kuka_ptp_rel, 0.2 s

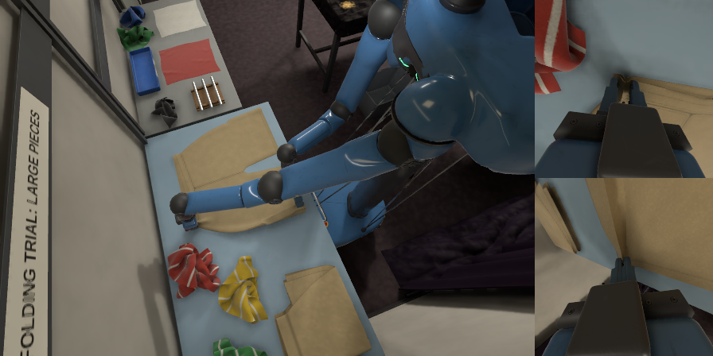R joints -49 7 95 38 -85 25, 278 217 839, -30 60 -74, 32 -67 -67, 3. L joints 10 49 32 -2 -74 16, 705 338 817, 13 6 -99, 43 -90 0, 24. Torso joints 667. Base. Camera 336 549 1826, 8 -40 -91, -99 -11 -4

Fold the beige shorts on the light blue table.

R: GRIP(0.0)
L: PTP_REL {A1 -0.19, A2 -0.04, A3 0.00, A4 0.10, A5 0.22, A6 0.15}
L: GRIP(14.9)
